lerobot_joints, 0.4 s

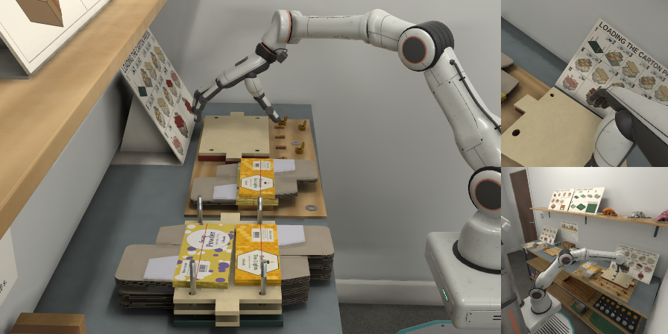R joints 43 34 66 13 68 -72, 660 -406 68, 0 5 -100, 100 -1 0, 136, tips 21 -42 160, 30 173 159, 6 173 161, -18 174 155, -41 170 127. Torso joints 273. Base. Camera 622 1372 759, 0 -91 -42, -100 0 1
{"j1.pos": 43.3, "j2.pos": 33.6, "j3.pos": 65.7, "j4.pos": 12.7, "j5.pos": 67.5, "j6.pos": -72.0, "grip.pos": 100, "thumb_x.pos": 21.3, "thumb_y.pos": -42.0, "thumb_z.pos": 159.9, "index_x.pos": 30.2, "index_y.pos": 173.0, "index_z.pos": 159.0, "middle_x.pos": 5.7, "middle_y.pos": 173.4, "middle_z.pos": 160.5, "ring_x.pos": -17.9, "ring_y.pos": 174.4, "ring_z.pos": 155.1, "little_x.pos": -41.5, "little_y.pos": 170.0, "little_z.pos": 127.3, "t1.pos": 272.7, "forward.pos": 0.0, "left.pos": 0.0, "turn_left.pos": 0.0}

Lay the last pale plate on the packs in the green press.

{"j1.pos": 42.9, "j2.pos": 33.1, "j3.pos": 68.9, "j4.pos": 15.0, "j5.pos": 64.1, "j6.pos": -72.6, "grip.pos": 100, "thumb_x.pos": 21.3, "thumb_y.pos": -42.0, "thumb_z.pos": 159.9, "index_x.pos": 30.1, "index_y.pos": 172.8, "index_z.pos": 159.2, "middle_x.pos": 5.8, "middle_y.pos": 172.8, "middle_z.pos": 160.4, "ring_x.pos": -17.8, "ring_y.pos": 174.8, "ring_z.pos": 155.3, "little_x.pos": -41.4, "little_y.pos": 169.8, "little_z.pos": 126.8, "t1.pos": 272.6, "forward.pos": -0.2, "left.pos": -0.2, "turn_left.pos": 0.0}
